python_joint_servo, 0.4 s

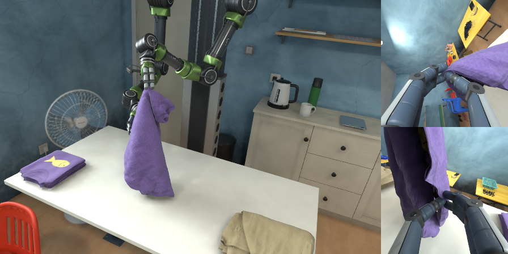R joints -5 -5 83 74 -58 1, 580 -42 237, 88 38 -30, 44 -88 18, 0, tips 0 -6 146, 12 5 146, -12 5 148. L joints -37 19 103 -34 -107 58, 618 55 476, 78 56 -28, -23 -16 -96, 0, tips 0 6 145, 12 -3 148, -12 -4 146. Torso joints 838. Base. Camera 1487 611 798, -83 -36 -42, -42 90 7
right.servo_j([-0.096, -0.081, 1.445, 1.288, -1.016, 0.022])
right.gripper.move(0.000)
right.move_thumb(0.000, -0.006, 0.146)
right.move_index(0.012, 0.005, 0.146)
right.move_middle(-0.012, 0.005, 0.148)
left.servo_j([-0.639, 0.334, 1.792, -0.592, -1.870, 1.009])
left.gripper.move(0.000)
left.move_thumb(0.000, 0.006, 0.145)
left.move_index(0.012, -0.003, 0.148)
left.move_middle(-0.012, -0.004, 0.146)
torso.move(0.838)
base.move(0.000, 0.000, 0.000)

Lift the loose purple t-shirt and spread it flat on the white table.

right.servo_j([-0.086, -0.080, 1.468, 1.245, -1.026, 0.036])
right.move_thumb(0.000, 0.022, 0.129)
right.move_index(0.012, -0.015, 0.135)
right.move_middle(-0.012, -0.019, 0.135)
left.servo_j([-0.631, 0.330, 1.801, -0.586, -1.865, 0.990])
left.move_thumb(0.000, -0.021, 0.129)
left.move_index(0.012, 0.020, 0.134)
left.move_middle(-0.012, 0.016, 0.135)
